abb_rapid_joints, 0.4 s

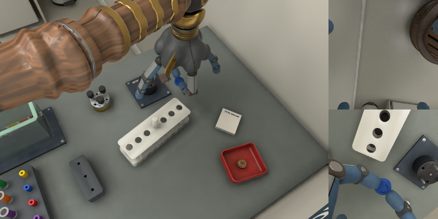R joints 38 102 -101 97 100 -78 -59, 716 -165 109, 1 -1 -100, -43 90 -1, 20, tips 0 -20 163, 116 0 176, 0 19 163, -117 0 177. L joints -102 -66 103 136 82 -115 144, 467 357 110, 0 -1 -100, 0 -100 1, 195, tips 0 110 179, 110 0 179, 0 -110 179, -110 0 179. Torso joints 264. Base. Camera 688 -596 688, -1 50 -86, 100 6 2
T_ROB_R: MoveAbsJ [38.0,101.5,-100.9,96.8,99.5,-78.0,-58.7], vmax, fine, tool0;
T_ROB_R: g_MoveTo 20.0;
T_ROB_R: Set_thumb [0.0,-20.3,162.6];
T_ROB_R: Set_index [116.5,0.1,176.5];
T_ROB_R: Set_middle [-0.2,19.3,162.5];
T_ROB_R: Set_ring [-116.9,-0.1,176.7];
T_ROB_L: MoveAbsJ [-102.5,-66.3,103.3,136.1,81.8,-115.5,143.9], vmax, fine, tool0;
T_ROB_L: g_MoveTo 195.4;
T_ROB_L: Set_thumb [0.0,109.8,178.8];
T_ROB_L: Set_index [109.8,0.0,178.8];
T_ROB_L: Set_middle [0.0,-109.8,178.8];
T_ROB_L: Set_ring [-109.8,0.0,178.8];
Set_torso [263.5];
Set_base [0.0,0.0,0.0];

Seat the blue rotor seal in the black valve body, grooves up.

T_ROB_R: MoveAbsJ [39.5,101.3,-99.3,108.7,97.4,-77.9,-77.3], vmax, fine, tool0;
T_ROB_R: g_MoveTo 5.2;
T_ROB_R: Set_thumb [0.0,-14.8,158.7];
T_ROB_R: Set_index [116.9,0.1,176.4];
T_ROB_R: Set_middle [0.0,10.5,157.1];
T_ROB_R: Set_ring [-116.5,-0.1,176.9];
